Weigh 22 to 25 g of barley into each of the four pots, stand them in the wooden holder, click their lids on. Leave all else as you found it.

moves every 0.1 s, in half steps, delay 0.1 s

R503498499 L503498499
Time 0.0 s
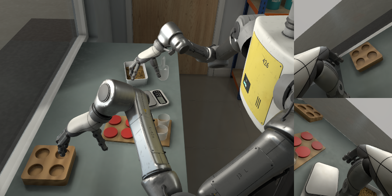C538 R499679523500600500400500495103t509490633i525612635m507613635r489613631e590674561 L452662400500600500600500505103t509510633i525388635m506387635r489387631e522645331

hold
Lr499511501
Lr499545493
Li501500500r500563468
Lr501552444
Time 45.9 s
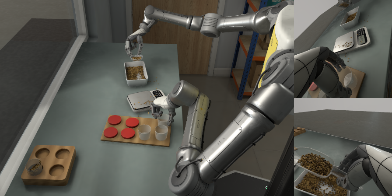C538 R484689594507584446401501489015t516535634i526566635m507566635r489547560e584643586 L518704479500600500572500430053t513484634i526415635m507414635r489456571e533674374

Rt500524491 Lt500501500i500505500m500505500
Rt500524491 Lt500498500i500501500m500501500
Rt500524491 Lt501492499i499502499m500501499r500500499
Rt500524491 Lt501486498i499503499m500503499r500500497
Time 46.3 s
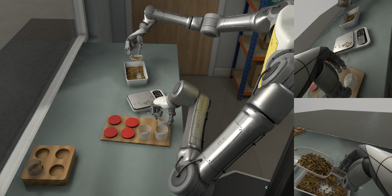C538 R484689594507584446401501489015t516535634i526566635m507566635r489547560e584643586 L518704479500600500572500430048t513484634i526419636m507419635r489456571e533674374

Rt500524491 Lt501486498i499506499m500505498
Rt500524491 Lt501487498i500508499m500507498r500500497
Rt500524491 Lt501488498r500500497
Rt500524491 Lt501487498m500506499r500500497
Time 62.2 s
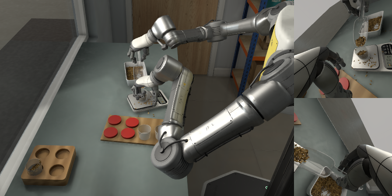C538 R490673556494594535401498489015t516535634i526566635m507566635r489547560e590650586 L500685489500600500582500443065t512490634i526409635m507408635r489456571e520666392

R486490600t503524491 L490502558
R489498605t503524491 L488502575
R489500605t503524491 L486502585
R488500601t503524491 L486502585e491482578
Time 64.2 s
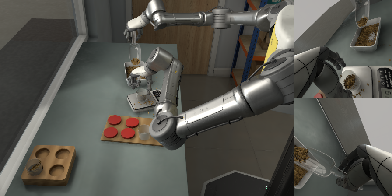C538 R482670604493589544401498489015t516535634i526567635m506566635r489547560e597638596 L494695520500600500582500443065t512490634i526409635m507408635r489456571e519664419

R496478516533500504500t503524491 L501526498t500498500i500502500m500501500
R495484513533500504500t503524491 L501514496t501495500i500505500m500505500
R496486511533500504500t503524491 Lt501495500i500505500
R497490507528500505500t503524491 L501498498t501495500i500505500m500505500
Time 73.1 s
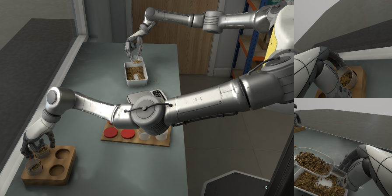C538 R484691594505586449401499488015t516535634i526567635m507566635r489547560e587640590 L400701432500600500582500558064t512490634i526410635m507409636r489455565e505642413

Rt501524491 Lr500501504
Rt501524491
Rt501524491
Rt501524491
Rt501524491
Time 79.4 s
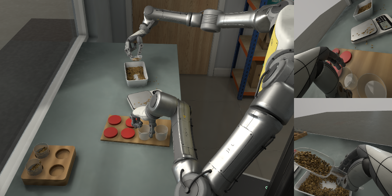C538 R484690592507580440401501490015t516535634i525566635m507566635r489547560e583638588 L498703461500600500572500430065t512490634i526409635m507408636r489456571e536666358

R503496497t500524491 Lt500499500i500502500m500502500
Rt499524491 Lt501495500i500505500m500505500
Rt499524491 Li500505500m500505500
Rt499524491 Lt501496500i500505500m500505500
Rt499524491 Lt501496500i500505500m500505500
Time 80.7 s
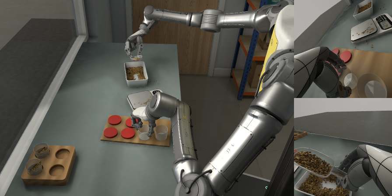C538 R484689592507580440401501490015t516535634i525566635m507566635r489547560e583638588 L498704461500600500572500430046t513482634i526419636m507419635r489456569e536667358

Rt499524491i498487495 Lt501487498r500500497
Rt499524491 Lt501487498r500500497
Rt499524491 Lt501487498r500499497
Rt499524491 Lt501486498r500499497
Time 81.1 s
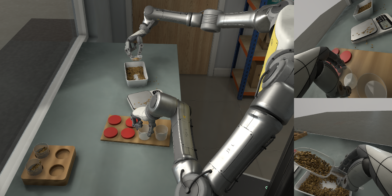C538 R484689592507580440401501490015t516535634i525566635m507566635r489547560e583638588 L498704461500600500572500430046t513481634i526419636m507419635r489456565e536667358

R503496499502500501500t499524491 Lt501486498r500499497
R502494505507502503500t499524491 L501486498t501486498
R500490515514502501500t499524491 L503468499t501486498r500499498
R499484525525500503500t499524491 L502446505t500486498
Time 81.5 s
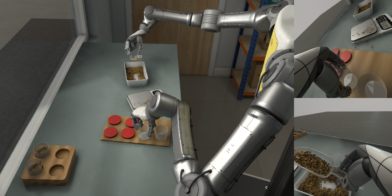C538 R484689593506582442400501490015t516535634i525566635m507566635r489547560e584638589 L497703461500600500572500430046t513481634i526419636m507419635r489455562e536666358

R497478529533498504500t499524491 L500430515500498500500t500486498r499499499e459472522
R497476529536500506500t499524491 L499442547500496500500t500486498e450486556
R498474527538500507500t498524491 L496466580500494500500t500486498
R499478525539500505500t498524491e514480519 L496486597500492500500t500486498i500507499
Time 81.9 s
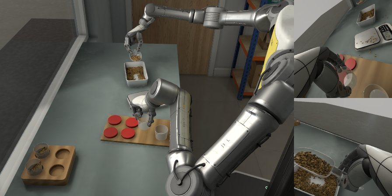C538 R483686600504592462400500490015t516535634i525566635m507566635r489547560e588636592 L497691466500600500573500431046t513482634i525419636m507420635r489454560e529662363

R498478521537500504500t498524491 L494496601499492502500t500486498
R499476514536500506500t498524491 L494500601499492502500t500486498m499507499
R498476510536500506500t498524491 L495500599499492502500t500486498
R500480506539500505500t498523491 L497500600502492501500t500486498
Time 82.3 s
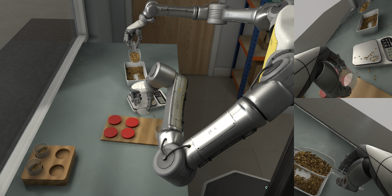C538 R482682606501599490400500490015t516535634i525566635m507566635r489547560e592632596 L496690488500600499577500436046t513482634i526419636m507419635r488454560e521666387

R499482504539498505500t498523491 L496502602502492501500t500486498
R498492499537498504500t498523491 L495504599502492501500t500486498e494492603
R501504498535500505500t498523492 L494510592501492503500t500486498e497488594
R502526494530500505500t498523492 L496526565501494503500t500486498
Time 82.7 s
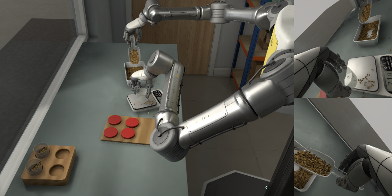C538 R481679609497598519401499490015t516535634i525566635m507566635r489547560e595632598 L495690510501600499580499441046t513482634i526419636m507420636r488454560e519666410

R501542492523500503500t498523492 L498540532t500486498
R502548479513500501500t498524492 L499540508t500486498
R503542465t498524491 L501530498t500486498
R508536458496500500500t498524491 L502516494t500486498
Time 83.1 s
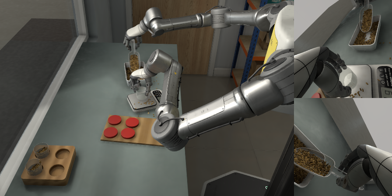C538 R481687608495594535401499490015t516535634i525566635m507566635r489547560e596638596 L494698520500600499582499443046t513482634i526419636m507420636r488454560e521667419

R509530456490500498500t498524491 Lt500486498
R507524455486500499500t498524491 Lt500486498
R505520455484500498500t498524491 L501500498t500486498
R505514465477500497500t498524491 Lt500486498
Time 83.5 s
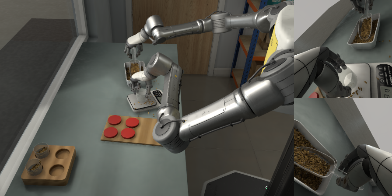C538 R482694599496596529401499490015t516535634i525566635m507566635r489547560e597643594 L494700520500600500582500443046t513482634i526419636m507420636r488454560e522668418

R504510480469498496500t498524491 Lt500486498
R502502501465500495500t498524491 Lt500486498
R498494516465500495500t498523491 Lt500486498
R499490525465500497500t498524491 Lt500486498
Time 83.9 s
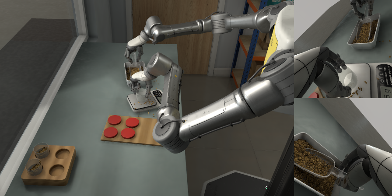C538 R483698594499600509401500490015t516535634i525566635m507566635r489547560e597643594 L494700520500600500582500443046t513482634i526419636m507420636r488454560e522668419

R500490526467500498500t497523491 Lt500486498
R503490520465500497500t497523491 Lt500486498
R504488512463500496500t497523491 Lt500486498
R507486503463500496500t497523491 Lt499486498
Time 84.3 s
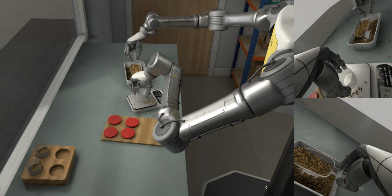C538 R483696599501598482401499489015t516535634i525566635m507566635r489547560e593640594 L494700520500600500582500443046t513482634i526419636m507420636r488454560e522668419

R507482494463500496500t497523492 Lt499486498
R507478483464500494500t497523492 Lt499486498
R506476474464500494500t497523492 Lt499486498
R504478474469500496500t497524492 Lt499486498
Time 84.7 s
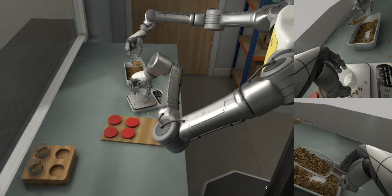C538 R484694598504591459401499489015t516535634i525566635m507566635r489547560e587638591 L494700520500600500582500443046t513482634i526419636m507420636r488454560e522668418

R504484480477500497500t497524492 Lt499486498
R505490487488500497500t497524491 Lt499486498i499507499
Rt497524491 Lt499486498
Rt497524491 Lt499486498
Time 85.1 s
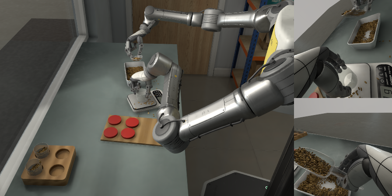C538 R484690593506580441401500489015t516535634i525566635m507566635r489547560e584638589 L494700520500600500582500443046t513482634i526419636m507420636r488454560e522668418

Rt497524491 Lt499486498
Rt497524491 Lt499486498
Rt497524491 Lt499486498
Rt497524491 Lt499486498
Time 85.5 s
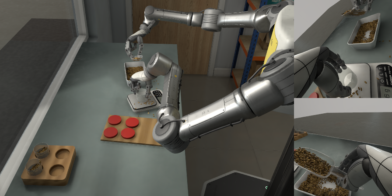C538 R484690593506580441401500489015t516535634i525566635m507566635r489547560e584638589 L494700520500600500582500443046t513482634i526419636m506420636r488454560e522668418

Rt497524491 Lt499486498
Rt497523491 Lt499486498
Rt497523491 Lt499486498m501506499
Rt497523491 Lt499486498
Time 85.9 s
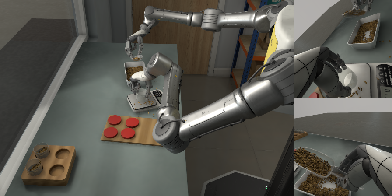C538 R484690593506580441401500489015t516535634i525566635m507566635r489547560e584638589 L494700520500600500582500443046t513482634i526419636m506420636r488454560e522668418

Rt497523492 Lt499488498
Rt496523492 Lt499494499i499503499m499503499
Rt496523492 Lt500501500i500499500m499500500
Rt496524492i499488496 Lm499499500
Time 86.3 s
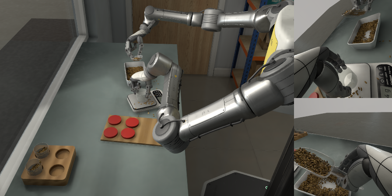C538 R484690593506580441401500489015t516535634i525566635m507566635r489547560e584638589 L494700520500600500582500443046t513482634i526419636m507419636r488454560e522668418

Rt496524492 Li500499500m500499500
Rt496524491 Lt500501500i500499500m500499500
Rt496524491 Lt500502500i500498500m500498500
Rt496524491 Lt499505500i500494500m500494500r500501502
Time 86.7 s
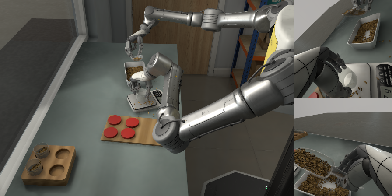C538 R484690593506580441401500489015t516535634i527566635m507566635r489547560e584638589 L494700520500600500582500443049t513484634i526418636m507418636r488454560e522668418

Rt496524491 Lt499507500i500491500m500491500r500501505
Rt496524491 Lt499505500r501501506
Rt496524491 Lt500502500r501501506
Rt496523491 Lr500501505
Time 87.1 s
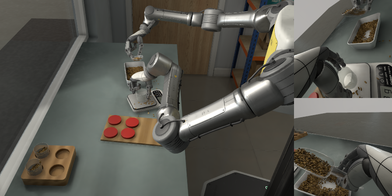C538 R484690593506580441401500489015t516535634i527566635m507566635r489547560e584638589 L494700520500600500582500443062t512489634i526410636m507411636r489455564e522668418

Rt496523491 Lr500501504
R501494498503500499500t496523492 L501486498r500501503
R500492500509500499500t496523492 L501468496
R499492514508500501500t497523492 L504448484
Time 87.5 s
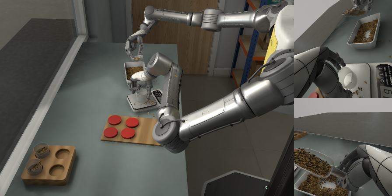C538 R484690593507581441401501489015t516535634i527566635m507566635r489547560e584638589 L494699520500600500582500443065t512490634i526408636m507409636r489456570e522668419

R497494535t497524492 L508434469
R499496514t497524491 L514446439e485488457
R505496472503500499500t497524491 L517472408e495502425
R511490457507500498500t497524491 L520486394501498498500e505510412
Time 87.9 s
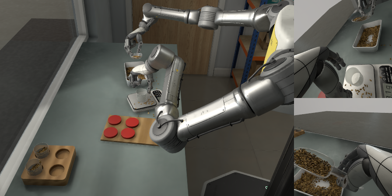C538 R483689598506583444401500489015t516535634i527566635m507566635r489547560e580635587 L495688513499600500582501443065t512490634i526408636m507409636r489457571e519665414

R512480464512500503500t497524492e537504525 L523492397
R510474465522500504500t497523492 L518496417
R509470456531500504500t497523492 L512498442
R510466442535500505500t497524491 L507498466
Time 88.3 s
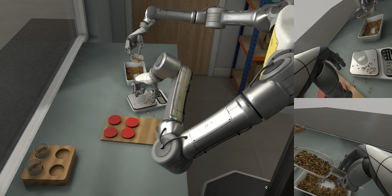C538 R485686590506588453401501489015t516535634i527566635m507566635r489547560e591636594 L499685493499600501582501443065t512490634i526408636m507409636r489457571e521668395

R512468432535500505500t497524491
R514478422535500505500t497524491
R514490411533500504500t497524492
R515506407529498503500t497524492
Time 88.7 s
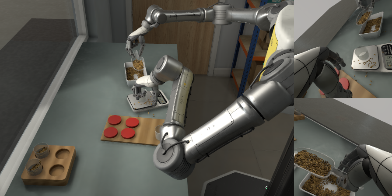C538 R487681577503598479401501490015t516535634i527566635m507566635r489547560e599634599 L500685489500600500582500443065t512490634i526408636m507409636r489457571e522668392

R514520411525498503500t497524491
R511522429518500503500t497524491
R509516450510500502500t497524491
R507506472506500500500t497523491
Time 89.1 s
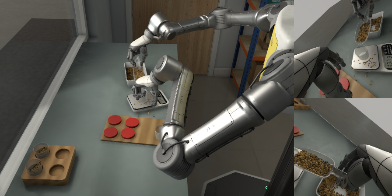C538 R489684561500600496401500490015t516535634i527566635m507566635r489547560e597639596 L500685489500600500582500443065t512490634i526408636m507409636r489457571e522668392

Rt497523491
R501498496t497523491
Rt497523492
Rt497523492
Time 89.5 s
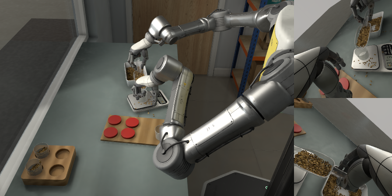C538 R490685557500600501401500490015t516535634i527566635m507566635r489547560e596641595 L500685489500600500582500443065t512490634i526408636m507409636r489457571e522668392

Rt497523492
Rt497524492
R500498500t497524491
Rt497524491
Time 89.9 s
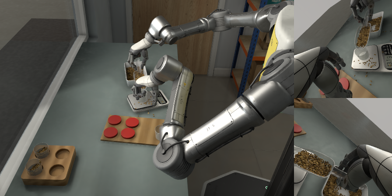C538 R490685557500600500401500490015t516535634i527566635m507566635r489547560e596641595 L500685489500600500582500443065t512490634i526408636m507409636r489457571e522668392

Rt497524491
Rt497523491
Rt497523491
R501494496504500501500t497523492
R503480488514500501500t497523492
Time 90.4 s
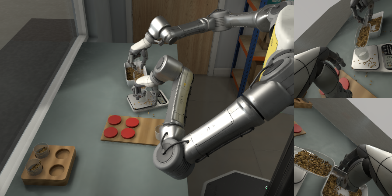C538 R490685557500600501401500490015t516535634i527566635m507566635r489547560e596641595 L500685489500600500582500443065t512490634i526408636m507409636r489457571e522668392

R503468482527502502500t497523492
R503464477531502504500t497524491
R506468474533500504500t497524491
R505468472533500504500t497524491
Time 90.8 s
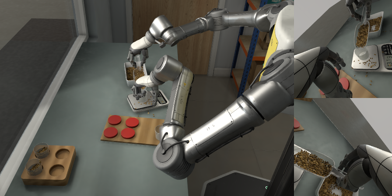C538 R490679554498598520400499491015t516535634i527566635m507566635r489547560e592639594 L500685489500600500582500443065t512490634i526408636m507409636r489457571e522668392

R505470472531500504500t497523492
R505472470531500504500t497523492
R505476470529500503500t497524492
R504484480521500502500t498524491i497488495
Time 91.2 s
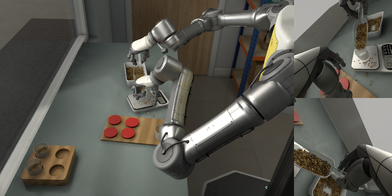C538 R490673549494591542400498490015t516535634i527566635m507566635r489547560e585637590 L500685489500600500582500443065t512490634i526408636m507409636r489457571e522668392

R503490488511500500500t498524491
R503492493507500498500t498524491
R502492490506500500500t498523492
R502492490508500501500t497523492i498487496
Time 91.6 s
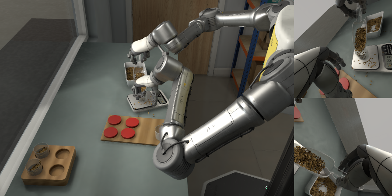C538 R491671547494586550400499490015t516535634i526566635m507566635r489547560e581636587 L500685489500600500582500443065t512490634i526408636m507409636r489457571e522668392

R502492490508500501500t497523492
R504492491508500501500t497523492
R504492491508500501500t498524491
R504492491506500500500t498524491
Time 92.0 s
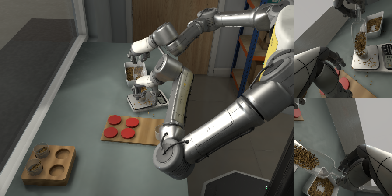C538 R491670545493583555401499490015t516535634i526566635m507566635r489547560e579636586 L500685489500600500582500443065t512490634i526408636m507409636r489457571e522668392

R501496496t498524491
R499510514486500499500t498524491e518498516
R498522532469500496500t498523491
R500526539463500496500t497523492
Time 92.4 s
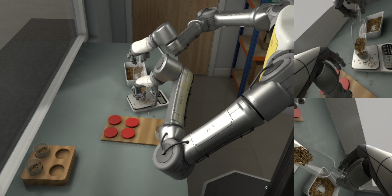C538 R490671546494586551400499490015t516535634i526566635m507566635r489547560e579635586 L500685489500600500582500443065t512490634i526408636m507409636r489457571e522668392

R500522532467500498500t497523492
R502512518481500499500t497523492
R502502505494500500500t498524491
R501498498t498524491
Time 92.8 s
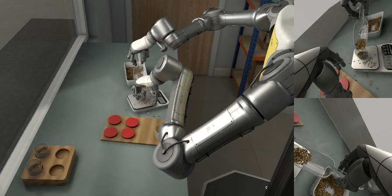C538 R490676552496594534400499490015t516535634i526566635m507566635r489547560e587637591 L500685489500600500582500443065t512490634i526408636m507409636r489457571e522668392

Rt498524491
Rt498524491
Rt498524492
Rt498523492
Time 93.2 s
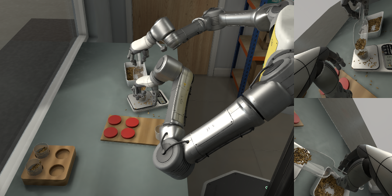C538 R490676551496594534400499490015t516535634i526566635m507566635r489547560e587637591 L500685489500600500582500443065t512490634i526408636m507409636r489457571e522668392

R502494494504500501500t498524491
R503488486514500503500t498524491
R504484480522500504500t498524491
R504482478523500503500t498524491
